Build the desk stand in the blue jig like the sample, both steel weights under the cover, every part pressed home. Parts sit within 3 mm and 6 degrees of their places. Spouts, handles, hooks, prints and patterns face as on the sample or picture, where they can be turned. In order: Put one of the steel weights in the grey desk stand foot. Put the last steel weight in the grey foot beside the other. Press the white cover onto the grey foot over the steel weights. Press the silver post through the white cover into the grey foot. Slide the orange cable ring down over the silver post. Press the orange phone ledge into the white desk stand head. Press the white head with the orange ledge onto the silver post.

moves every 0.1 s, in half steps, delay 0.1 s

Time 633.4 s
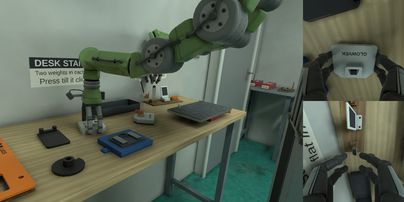C514 R510546556499600500562500422028t518478646i518522647m482522647r482478647e562491498 L451577441500600500454500589097t518558647i518444647m482444647r482558647e514506396

L509454493502490500500
L522442485500474500500
L533446475500456500500
L542460467500442500500
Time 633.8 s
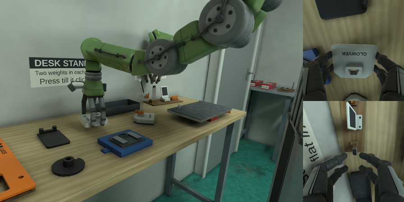C514 R510546556500600500562500422028t518478646i518522647m482522647r482478647e562491498 L455567438499600500439499579097t518558647i518444647m482444647r482558647e519507393

L547476463500434498500
L547488463500432498500
L547494465500430498500
L547496465500432498500
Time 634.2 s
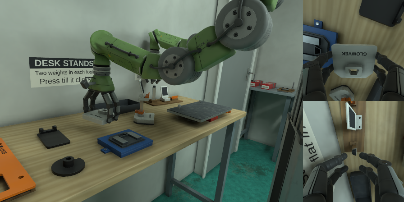C514 R510546556500600500562500422028t518478646i518522647m482522647r482478647e562491499 L465563431499600501409499540097t518558647i518444647m482444647r482558647e528512386

L547496463500432498500
L547496463498432498500
L549496462498432498500
L549496464500432498500
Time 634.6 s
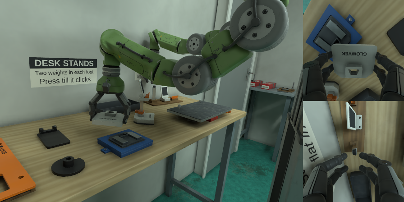C514 R510546556500600500562500422028t518478646i518522647m482522647r482478647e562491499 L475562423499600500400499491097t518558647i518444647m482444647r482558647e537516379

L547496463500434500500
L547498463500434500500
L543504465500436498500
L540510470500442498500
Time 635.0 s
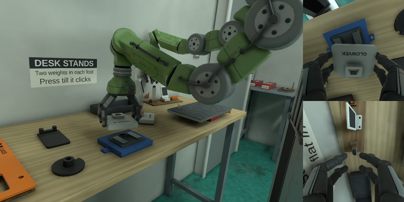C514 R510546555499600500562500422028t518478646i518522647m482522647r482478647e562491499 L485562416499600500417500444097t518558647i518444647m482444647r482558647e546519373

L531518475500456498500
L520526485500474498500
L509522493500488498500
L504510497
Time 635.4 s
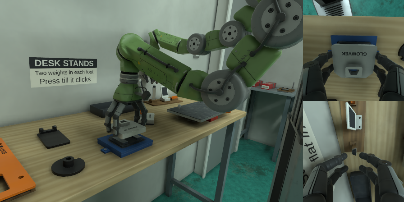C514 R510546555499600500562500422028t518478646i518522647m482522647r482478647e562491499 L489567412500600500432500427097t518558647i518444647m482444647r482558647e551522370

hold
L502500498
hold
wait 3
L500498498500500502500
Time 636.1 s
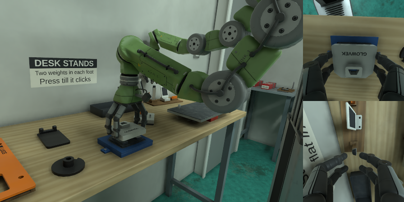C514 R510546556499600500562500422028t518478646i518522647m482522647r482478647e562491499 L489567412500600500432500427097t518558647i518444647m482444647r482558647e551522370

hold
hold
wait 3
L502508500500500498500
L502516500498500498500
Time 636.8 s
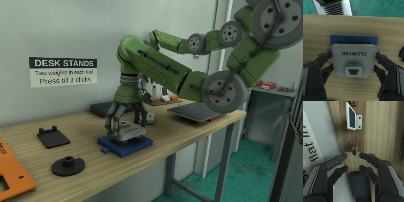C514 R510546556499600500562500422028t518478646i518522647m482522647r482478647e562491499 L489567412500600500432500427097t518558647i518444647m482444647r482558647e551522369

L502516498
L500510498500500500500
L502508498
L502510498
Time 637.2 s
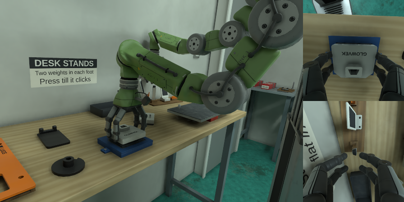C514 R510546556500600500562500422028t518478646i518522647m482522647r482478647e562491499 L489570412501600499432500427097t518558647i518444647m482444647r482558647e551523370

L502510498
L502508498
L502508498
L502510500
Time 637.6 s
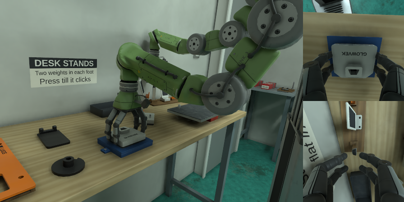C514 R510546555499600500562500422028t518478646i518522647m482522647r482478647e562491499 L489572412501600499432500427097t518558647i518444647m482444647r482558647e551523369

hold
L502504498
hold
hold
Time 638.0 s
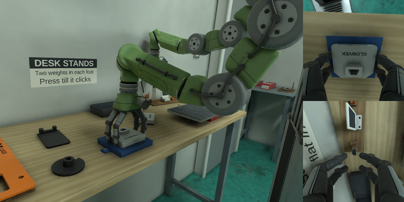C514 R510546555499600500562500422028t518478646i518522647m482522647r482478647e562491499 L489573412501600499432500427097t518558647i518444647m482444647r482558647e551523369

L502512498t500457495i500563484m500563484r500433483
L502520498t500453493i500567480m500567480r500429479
L502528498i500568479m500568479r500428478
L502534498t500452493i500569479m500569479r500429479
Lt500454493i500567480m500567480r500431480
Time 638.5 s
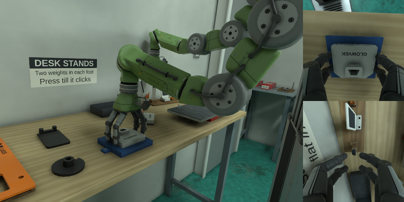C514 R510546555499600500562501422028t518478646i518522647m482522647r482478647e562491499 L489574412500600500432500427096t519557647i518445647m482445647r482557646e551523369

Lt500457495i500563483m500563483r500434483
Lt500460496i500559486m500559486r500438486
L503532495t500463498i500555489m500555489r500442489
R496502499 Lt500467499i500550492m500550492r500447492
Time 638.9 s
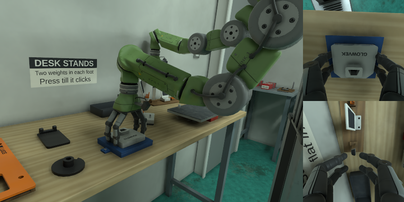C514 R510546555499600500562501422028t518478646i518522647m482522647r482478647e562491499 L489574412500600500432500427097t519558647i518445647m482445647r482558646e551524370

R495514497500502498500 L503524495t500469499i500548493m500548493r500449493
R497530494 L501516496i500547494m500547494r500450494
R497546496 L502508498i500548493m500548493r500449493
R498556498 L502502498t500465499i500552491m500552491r500445491
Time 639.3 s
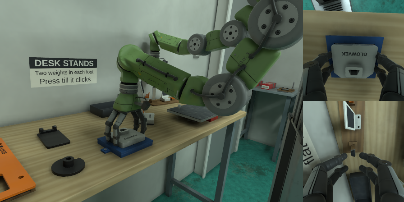C514 R510550555500600500562500421028t518478646i518522647m482522647r482478647e562493498 L489574412500600500432500427097t519558647i518445647m482445647r482558646e551524370

R500556498 L502502498t500463498i500555489m500555489r500442489
R502552498 Lt500462497i500556488m500556488r500441488
R504538497 Li500557488m500557488r500440488
R502522498
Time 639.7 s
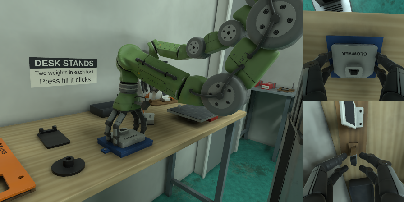C514 R510563555501600499562499421028t518478646i518522647m482522647r482478647e562496498 L489573412501600499432500427097t519558647i518445647m482445647r482558646e551523369

R502514498
R502514498
hold
hold
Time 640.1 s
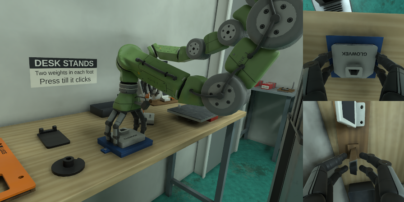C514 R510566555500600500562500421028t518478646i518522647m482522647r482478647e562496498 L489573412501600499432500427097t519558647i518445647m482445647r482558646e551523369

hold
hold
Rt500504500i500494500m500495500r500505500 Lt500481501i500530499m500530499r500468500
Lt501500500i500500501m500500501r500500501
Rt500504500m500495500r500505500 Lt500501500i500499500m500499500r500501500
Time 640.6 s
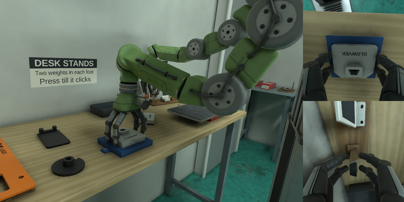C514 R510566555500600500562500421022t518481646i518518647m482519647r482481647e562497498 L489573412501600499432500427099t519559647i518444647m482444647r482559647e551523369

Rt500504500i500494500m500495500r500505500 Lt500501500i500499500m500499500r500501500
Rt500504500i500494500m500495500r500505500 Lt500501500i500499500m500499500r500501500
Rt500504500i500494500m500495500r500505500 Lt500502500i500498500m500498500r500502500
Rt500504500i500494500m500495500r500506500 Lt500508500i500492500m500492500r500508500
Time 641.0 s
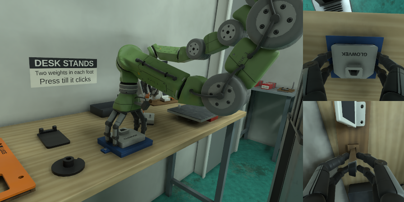C514 R510566555500600500562500421012t518485647i518513647m482514647r482486647e562497498 L489574412501600499432500427104t519561647i518442647m482442647r482562646e551523369

Rt500499500i500499499m500495500r500506500 Li500491500m500489500
Rt500499500m500495500r500506500 Lt500504500m500489499r500504500
Rm500495500r500506500 Lm500496500
Rm500495500 Lm500501500
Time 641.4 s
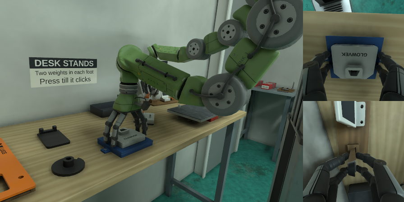C514 R510566555500600500562500421013t518484647i518513647m482508647r482493647e562497498 L489574412501600499432500427119t519568647i518433647m482431646r482568646e551524369

Rt500513495i500482492m500484492r500516491 Lr500499500
Rt500525488i500466480m500469479r500531478
Rt500532480i500457468m500459466r500541465 Lt500499500
R502488498t500531481i500458469m500461468r500539468 L502490498
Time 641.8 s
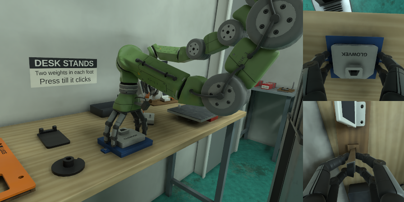C514 R510566555500600500562500421007t518487646i518510646m482505645r482496645e562497498 L489574412501600499432500427119t519568647i518433647m482433647r482567646e551523369

R502470498t500531481i500458469m500461468r500540468 L502472498
R499446496t500530482m500461469 L501456492
R499424494i500457469 L498448484
R496410488 L489446465
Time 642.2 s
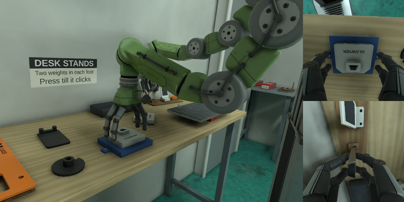C514 R510556555500600500562500421007t518487646i518510646m482505645r482496645e563495498 L489566411500600499432500427118t519567647i518433647m482433647r482567646e551522370

R491406481 L479452438
R481412466 L471460417
R468418450500498500500 L468466408
R458440434 L465468402
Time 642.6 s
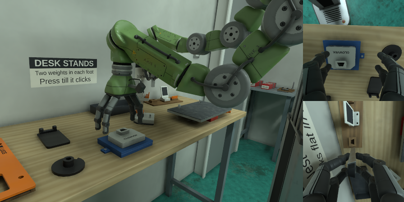C514 R506537548499600501562501422007t518487646i518510646m482505645r482496645e560489495 L483556396501600500432500427118t519567647i518433647m482433647r482567646e551517368

R447464419500496498500 L465470400
R442486410 L465472402
R440502408498496500500 L465472402
R443508405 L465470400498500502500
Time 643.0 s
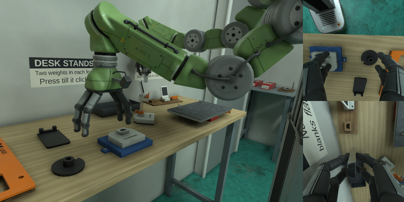C514 R493533530500600500564500423007t518487646i518510646m482505645r482496645e555489487 L475550375501600500432501427118t519567647i518433647m482433647r482567646e547512366

R449510403500498500500 L465470400
R453510400500496500500 L467472404
R457512399 L470472409
R462510396498496500500 L475476425
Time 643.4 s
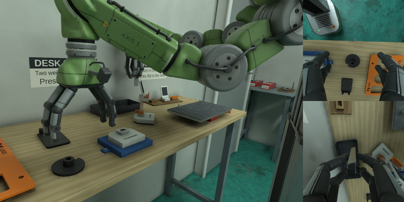C514 R482536509500600501566500425007t518487646i518510646m482505645r482496645e550491477 L467544354500600500432500427118t519567647i518433647m482433647r482567646e540507363

R468512396 L482484448
R474512395500496502500 L492490471
R478510394500496502500 L498492488
R484510393
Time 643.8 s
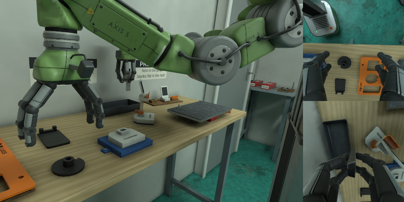C514 R475539486500600501568501426007t518487646i518510646m482505645r482496645e548494467 L464542346500600500432500427118t519567647i518433647m482433647r482567646e536505361

R490510392498498500500
R496512391498496500500
R500510393498496500500 L502500502
R506512392498496500500
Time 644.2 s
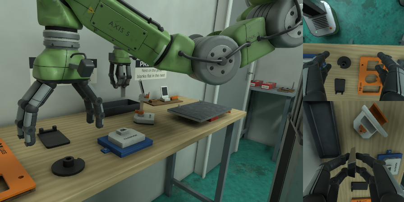C514 R473542462500600501569500428007t518487646i518510646m482505645r482496645e548497456 L464542346500600499432500427118t519567647i518433647m482433647r482567646e536505361

R512510391
R516512392500496500500
R520510392
R524510393498496500500
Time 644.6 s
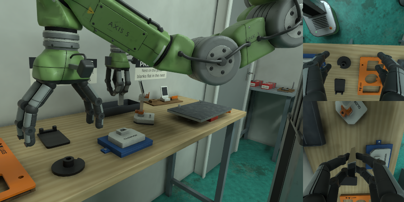C514 R476544439500600501571501430007t518487646i518510646m482505645r482496645e551500446 L464542346500600499432500427118t519567647i518433647m482433647r482567646e536505361

R527512397
R526518401498498500500
R524522407500498500500
R520526428500498500500
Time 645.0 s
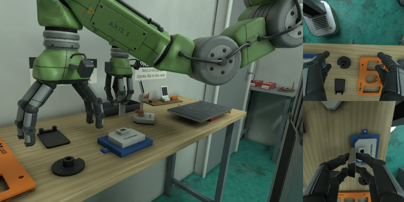C514 R480548417500600501572501431007t518487646i518510646m482505645r482496645e553502437 L464542346500600499432500427118t519567647i518433647m482433647r482567646e536505361

R512530460
R506524483
Re500506498 Le508468501
R504500501
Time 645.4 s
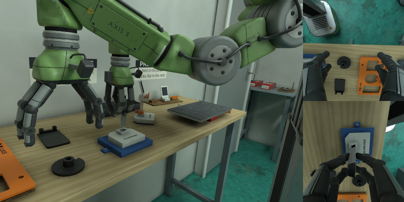C514 R482553411500600501573500431007t518487646i518510646m482505645r482496645e554504435 L464542346500600499432500427118t519567647i518433647m482433647r482567646e537502361

hold
hold
hold
hold
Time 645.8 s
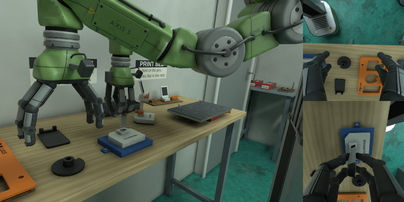C514 R482553411500600501573500431007t518487646i518510646m482505645r482496645e554504435 L464542346500600499432500427118t519567647i518433647m482433647r482567646e537501361

R503498504 L503498504
L505496503
hold
hold
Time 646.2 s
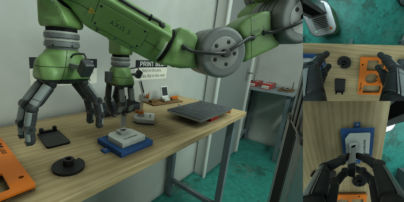C514 R482553411500600501573500431007t518487646i518510646m482505645r482496645e554504435 L464542347500600499432500427118t519567647i518433647m482433647r482567646e537501361

hold
R502500502
hold
hold
L502498502
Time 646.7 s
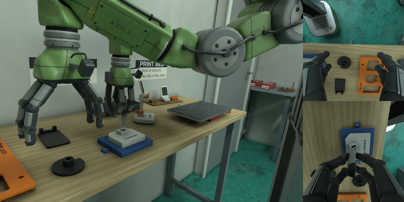C514 R482553412500600501573500431007t518487646i518510646m482505645r482496645e554504435 L464542347500600499432500427118t519567647i518433647m482433647r482567646e537501361

hold
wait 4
R506504501499498504500
R510510502499498506500
R510512502499500506500
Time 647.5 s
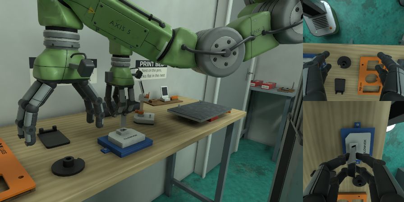C514 R482554412498600500573501432007t518487646i518510646m482505645r482496645e556506436 L464542347500600499432500427118t519567647i518433647m482433647r482567646e537501361

R506512501
R502510502
R500510502
R500510500
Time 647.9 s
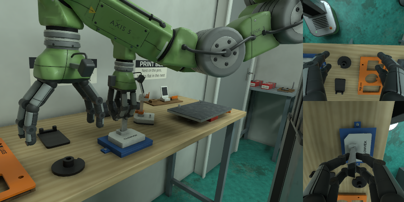C514 R483557412496600500573502432007t518487646i518510646m482505645r482496645e557507436 L464542347500600499432500427118t519567647i518433647m482433647r482567646e537501361

R502508500
R504504501
R504500501
hold
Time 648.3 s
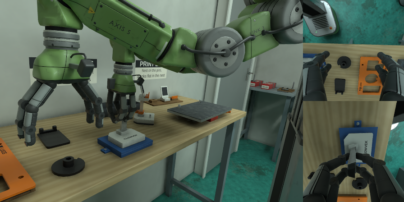C514 R483559412497600500573502432007t518487646i518510646m482505645r482496645e558508436 L464542347500600499432500427118t519567647i518433647m482433647r482567646e537501361

hold
R502506502t500536476i500451457m500454458r500546457
R502514502t500537474i500449454m500453455r500547454
R502516502m500453454
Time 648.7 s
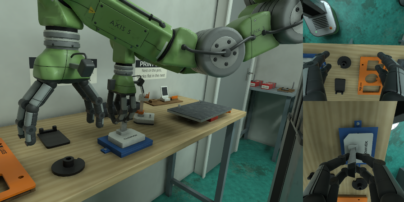C514 R483560412496600500573502432006t518487646i518510645m482505645r482496645e558508436 L464542347500600499432500427118t519567647i518433647m482433647r482567646e537501361

R504516499t500538473
R504518501
R502518502
R502516502
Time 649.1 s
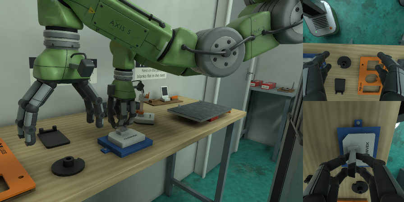C514 R482564412496600500573503432006t518488645i518510645m482505645r482496645e558509436 L464542347500600499432500427118t519567647i518433647m482433647r482567646e537501361

R504522501
R504530501
R507534503
R507534503
